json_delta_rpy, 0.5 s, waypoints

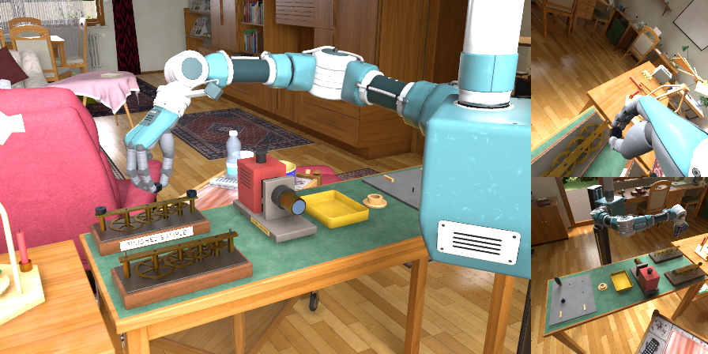R 604 66 211, -2 1 -100, 31 95 0, 17, tips 16 28 125, 24 59 126, 6 62 126, -10 43 56, -22 42 51. Base. Camera 7 810 553, 41 -85 -34, -90 -44 -1

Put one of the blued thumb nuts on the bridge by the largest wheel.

{"arm": {"position": {"x": 32.8, "y": 65.0, "z": -79.4}, "rotation": {"roll": 0.1, "pitch": -0.2, "yaw": 10.4}, "grip": 0.02, "thumb": {"thumb_x": -0.1, "thumb_y": 9.6, "thumb_z": -2.5}, "index": {"index_x": -0.9, "index_y": -3.7, "index_z": -1.4}, "middle": {"middle_x": -0.2, "middle_y": -4.6, "middle_z": -1.4}, "ring": {"ring_x": -0.1, "ring_y": 0.2, "ring_z": -0.3}, "little": {"little_x": 0.7, "little_y": -0.8, "little_z": -0.3}}, "base": {"forward": -0.1, "left": -0.1, "turn_left": 0.0}}
